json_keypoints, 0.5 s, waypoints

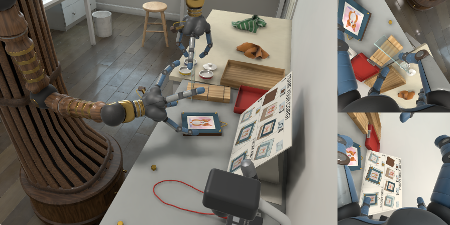R 688 -175 204, 82 57 -2, 42 -58 70, 195, tips 0 -130 164, 131 0 165, 0 130 165, -130 0 165. L 666 141 214, 6 0 -100, -100 -2 -6, 46, tips 0 32 179, 146 0 158, 0 -33 179, -146 0 158. Base. Camera 772 -1023 822, -14 76 -63, 98 20 2
{"right": {"points": [589.4, -243.3, 206.5, 643.3, -113.2, 127.9, 733.1, -237.2, 279.4], "thumb": [0.0, -130.4, 164.4], "index": [131.1, 0.0, 164.8], "middle": [0.0, 129.8, 165.3], "ring": [-130.0, -0.1, 165.3]}, "left": {"points": [659.3, 140.9, 334.0, 633.1, 140.7, 212.4, 699.1, 141.8, 216.1], "thumb": [0.0, 32.5, 179.0], "index": [145.7, 0.0, 157.6], "middle": [-0.1, -33.2, 178.8], "ring": [-145.9, 0.0, 157.8]}, "base": [0.0, 0.0, 0.000]}

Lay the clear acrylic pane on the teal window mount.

{"right": {"points": [589.3, -243.3, 206.6, 643.2, -113.3, 128.0, 733.0, -237.2, 279.6], "thumb": [0.0, -131.0, 164.7], "index": [131.8, 0.0, 165.1], "middle": [0.0, 130.7, 164.6], "ring": [-130.8, -0.1, 164.6]}, "left": {"points": [659.2, 141.1, 312.3, 636.8, 140.9, 190.8, 695.9, 141.9, 194.3], "thumb": [0.0, 30.1, 179.0], "index": [145.0, 0.0, 157.5], "middle": [-0.1, -31.4, 178.9], "ring": [-145.9, 0.0, 157.6]}}
